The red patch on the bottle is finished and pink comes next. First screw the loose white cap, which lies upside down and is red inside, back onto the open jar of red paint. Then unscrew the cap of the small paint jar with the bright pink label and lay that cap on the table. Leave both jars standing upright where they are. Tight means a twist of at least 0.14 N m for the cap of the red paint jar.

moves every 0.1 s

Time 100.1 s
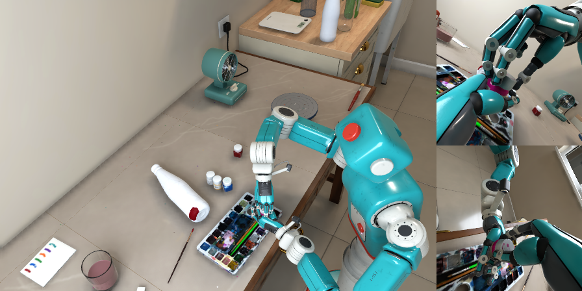C545 R519718402502600505497505400020t510515584i514543584m502547585r493527540l486526536e537695465 L518725411500492600600506500000t510471582i513465577m503478555r491437580l482437571e560726330

Rt500503500i500499500m500498500
Rt500499500i500502500m500501500
Rt497496500i499504500m499504500
Rt496494499i499505499m499506499
Rt496487498i499515498m501512498r500500501l500500501
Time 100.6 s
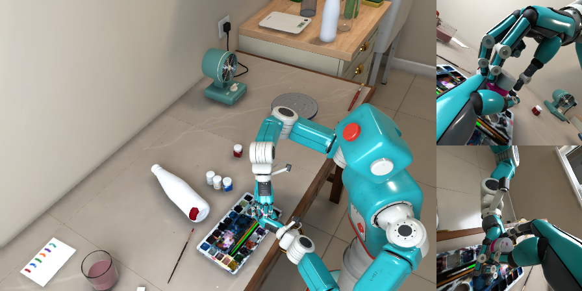C545 R518718402501600505497505400029t512510583i513548584m501552585r493527540l486526536e537695465 L518724411500492600600507500000t510471582i514465576m503478555r491437580l482437571e560726330

R501500500t496490497i501511498m502506498r500500503l500499502
Rt498496499i502506499
Rt500502500i502499500m502498499r500499502
Ri501498500r500500501l500500501
Rt501503500r500500501
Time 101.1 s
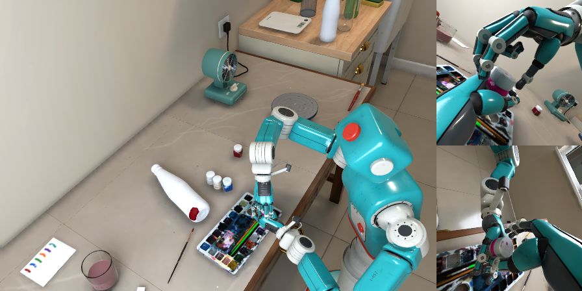C545 R518718402501600505497505400041t510505582i515556583m504556583r493526543l486525538e537695465 L518725411500492600600507500000t510471582i514465576m503478555r491437580l482437571e560726330

hold
Rt500501500
R501499500500501500500
R501499500500504500500e501496500
R500498500500514501500
R499496500500524502500
R499496500500534502500
